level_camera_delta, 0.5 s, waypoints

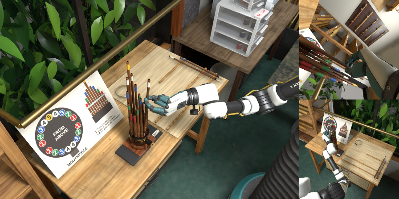R -5 785 666, -94 -6 35, -35 -4 -94, 3, tips 15 38 125, 24 56 125, 6 57 125, -10 43 56, -22 42 51. Base. Camera 1136, 0 76 65, 100 0 0

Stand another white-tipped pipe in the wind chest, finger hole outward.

R499505499500500500497t502514495i498492497m499494497r500500500l501499501 B500500500
